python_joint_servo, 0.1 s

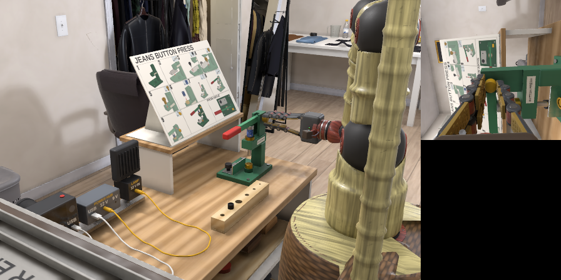R joints 69 3 76 78 109 82 -68, 464 -412 195, 100 1 0, 0 0 -100, 19. Torso joints 256. Base. Camera -166 879 668, 52 -77 -36, -83 -56 0
arm.servo_j([1.210, 0.059, 1.319, 1.363, 1.898, 1.434, -1.193])
arm.gripper.move(0.019)
torso.move(0.256)
base.move(0.000, 0.000, 0.000)

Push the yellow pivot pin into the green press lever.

arm.servo_j([1.199, 0.061, 1.315, 1.360, 1.906, 1.423, -1.190])
arm.gripper.move(0.012)
